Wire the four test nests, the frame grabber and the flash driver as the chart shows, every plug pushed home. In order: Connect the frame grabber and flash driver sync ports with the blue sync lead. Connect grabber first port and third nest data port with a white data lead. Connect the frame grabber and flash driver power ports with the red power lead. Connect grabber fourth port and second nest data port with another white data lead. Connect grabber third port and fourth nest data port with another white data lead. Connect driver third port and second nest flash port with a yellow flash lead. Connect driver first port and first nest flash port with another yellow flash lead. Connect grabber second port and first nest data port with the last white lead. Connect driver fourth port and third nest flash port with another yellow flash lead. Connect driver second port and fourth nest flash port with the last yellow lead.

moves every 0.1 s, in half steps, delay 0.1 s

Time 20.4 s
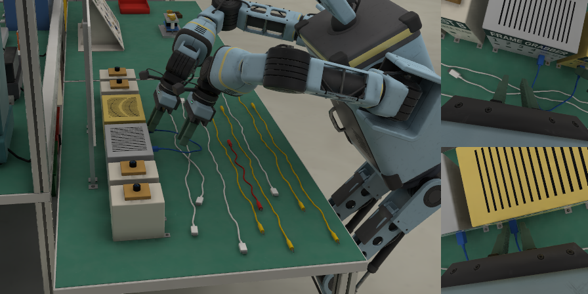C527 R457707682459591493483499599023e512635753 L483700637460591490476501597029e544624580

R514458580500530500503 L519502441500474500500e518488471
R508470597500538500500 L517502446501470502500
R502484598500540500500e524484558 L514500457501470502500
R498494596500538500500e521492548 L512500465500470500500
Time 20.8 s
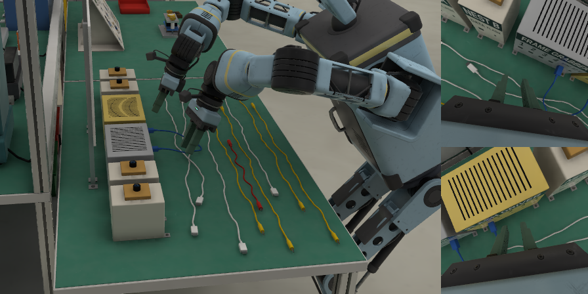C527 R459700701458591503508500600026e516630766 L487700626462591482457500590029e547622575

R496498597502540499500e522494545 L510500469500468500500
R496502597500540500500 L509500472500468500500
R496502597500538500504 L511500471500470500500
R494500598500538500500 L511500471500470500500
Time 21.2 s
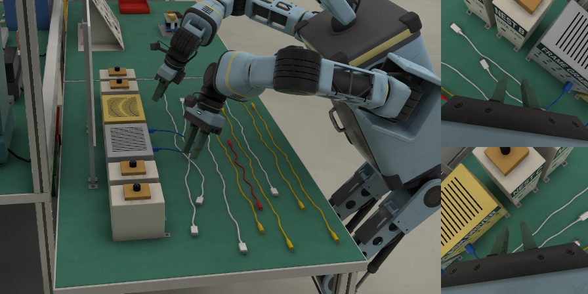C527 R458700722461591515537500593029e521630776 L489700619467591474437500578029e548622573

R494500598502540499500 L512500472500470500500
R496500597502540499500e522500534 L510500473500468500500
R498500596500538500500 L511500471499468498500
R498500596500538500500 L511500471500470500500
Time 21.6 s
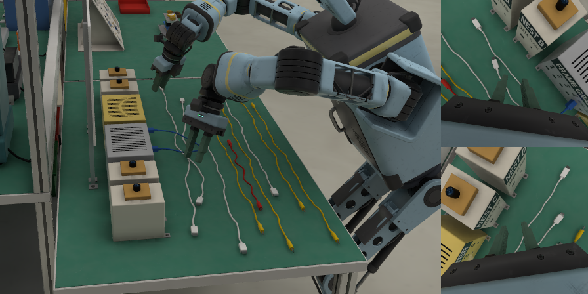C527 R457700743467591526562500578030e526631784 L491700613475591467421500561029e548621573

R498502596500540500500 L512502472498470501500
R497500594500540500500 L512502472498470501500
R498502596502540499500 L512506472500470500500
R500512595502538499500e515504517 L512516470500468500500
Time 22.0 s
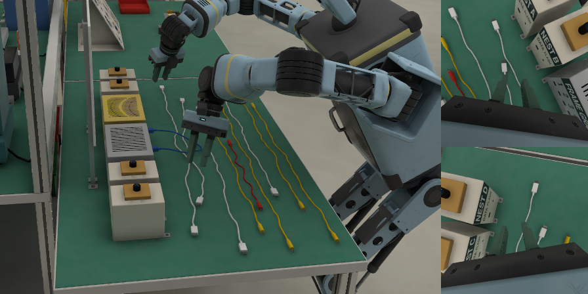C527 R457700764476591535583500556030e531634790 L494700607482591462409500541029e549622571

R500522595500538500500 L511528468500468500500
R498530592501538502500 L511534468500472500500
R501536585501536502500 L512534472500476500500e499514494
R501532566500528500500 L509530479500482500500e498512497
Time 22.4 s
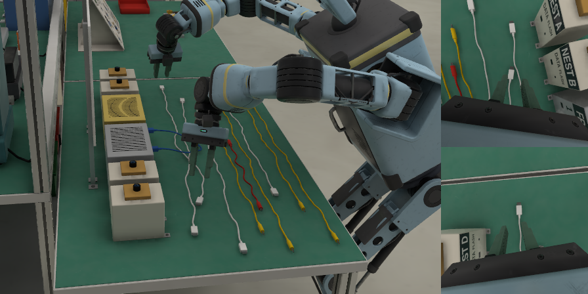C527 R457706784487591540595500531030e533637793 L497707600491591459402500521029e549626569

R501522546500518500500 L505520485500488500500e499506498
R500512523 L504510491500494500500e499506498
hold
hold
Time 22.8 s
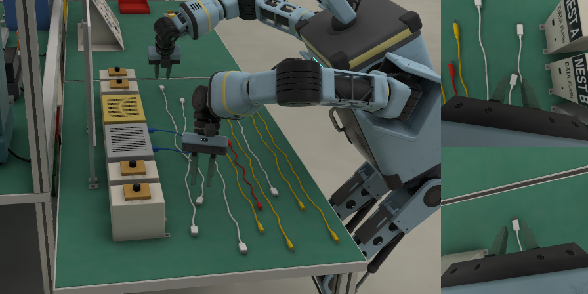C527 R457709790490591541597500523030e533639793 L497710598494591458401500515029e549627569

hold
R500520500502504499495 L498520501500502500495
R499540503502506499493 L498540504500504500494
R499544503500504500500 L497546502500504500500
R498536501e497526499 L498538501
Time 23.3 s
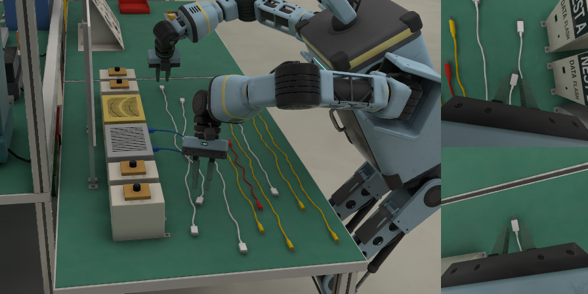C527 R457715790492590542598500521023e531641792 L497715599493591459401500517023e547631570

R500526500 L500530500500502500500
R503520501500502500500 L500520500
R500510500 L498510501
R499504498500500500500
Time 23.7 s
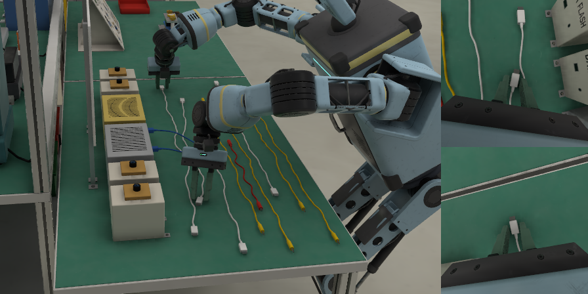C527 R457720790492591541598500520023e530644792 L497721598493591459402500518023e546634570

hold
hold
R500502500500500500477 L500502500500500500477
hold
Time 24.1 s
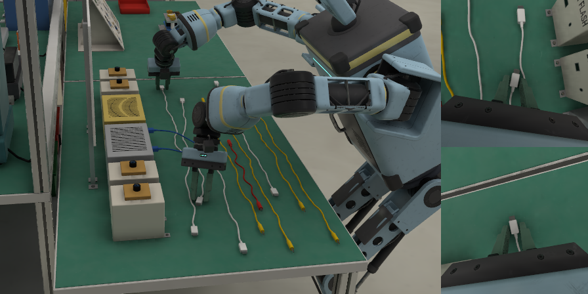C527 R457720790492591542598500520017e530644792 L497721599492591458402500518019e546634570

hold
hold
R500498500 L500500500
R500480496500496500500 L499486503500502500500
R498458485500492500500 L498468504500504500500
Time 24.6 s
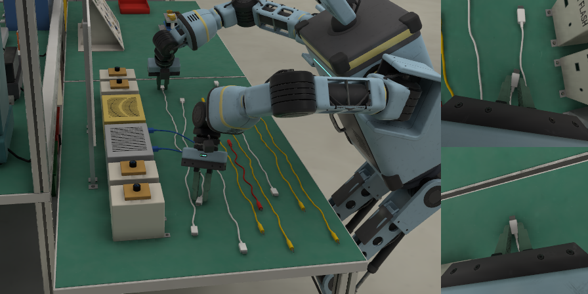C527 R457720790492591542598500520015e531644792 L497721599493591458402500518015e546633570

R501444462500482500500 L491448512500512500500e506466503
R503442441500472500500 L484442521500520500500e505462509
R501450434500466500500 L481446527500526500500
R502464439500464500500 L483458526500528500500
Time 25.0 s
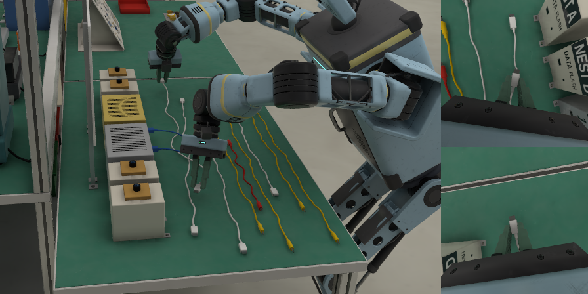C527 R457708781485590540593500536015e532638793 L495710602488591460404500529015e547626571

R501476446500462500500 L482472524500530500500
R501488451500462500500 L484484523500530500500
R500494452500464500500 L484492521500528500500
R501496453499464498500 L486494520500528500500
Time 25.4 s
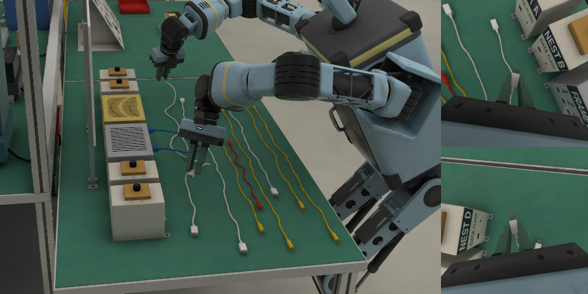C527 R457704769474590534580500560015e534637794 L491705607479591463413500549015e548624572

R501496453499464498500 L486496520500530500500
R500496456498464501500 L486496520500530500500
R501496453498464501500 L486496520500530500500
R501498453500464500500 L486496520500530500500
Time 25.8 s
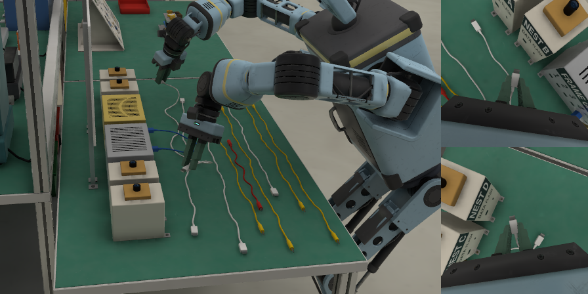C527 R458703759466591526561500580015e534637794 L488704611471590469426500567015e548624572

R502498452500464500500 L487498521500530500500
R502498452500464500500 L486498520500528500500
R502498452500464500500 L487498521502528499500e501496502
R502498452498464501500e497492495 L487498521502530499500
